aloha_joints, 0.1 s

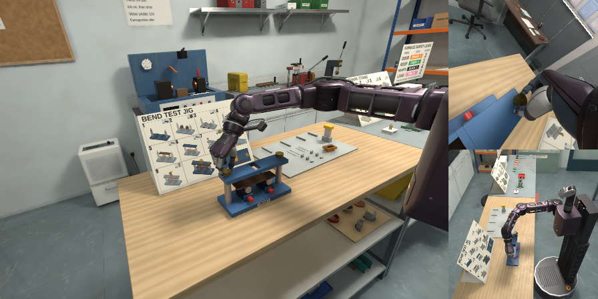R joints 92 6 -94 66 116 -57 -41, 521 138 137, 0 0 -100, -5 100 0, 11, tips 11 22 104, 13 54 105, 5 37 55, -8 34 50, -18 34 45. Torso joints 655. Base. Camera 115 511 472, 67 -61 -43, -69 -72 -6
[1.605, 0.111, -1.637, 1.153, 2.025, -1.003, -0.708, 0.14, 0.011, 0.022, 0.104, 0.013, 0.054, 0.105, 0.005, 0.037, 0.055, -0.008, 0.034, 0.050, -0.018, 0.034, 0.045, 0.655, 0.000, 0.000, 0.000]

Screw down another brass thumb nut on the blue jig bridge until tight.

[1.652, 0.142, -1.705, 1.249, 1.977, -0.892, -0.502, 0.00, 0.018, 0.058, 0.087, 0.019, 0.020, 0.086, 0.005, 0.038, 0.053, -0.008, 0.035, 0.048, -0.018, 0.035, 0.043, 0.654, 0.000, 0.000, 0.000]
